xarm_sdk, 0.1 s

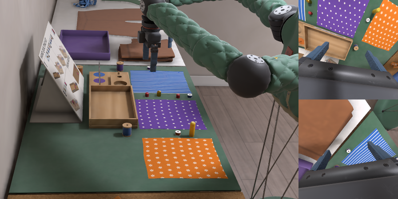R 543 -587 110, -2 14 -99, -72 68 11, 110. L 730 0 249, 0 0 -100, 0 100 0, 110. Camera 1134 1622 891, -22 -88 -43, -97 22 6
right.set_servo_cartesian([542.9, -586.5, 109.6, 173.9, 5.1, -133.8])
right.set_gripper_position(850)
left.set_servo_cartesian([730.0, -0.1, 248.5, 179.8, -0.1, -180.0])
left.set_gripper_position(850)

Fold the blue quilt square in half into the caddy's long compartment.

right.set_servo_cartesian([545.0, -572.2, 109.6, 174.3, 5.3, -129.8])
left.set_servo_cartesian([729.9, -0.1, 248.4, 179.9, -0.1, -180.0])
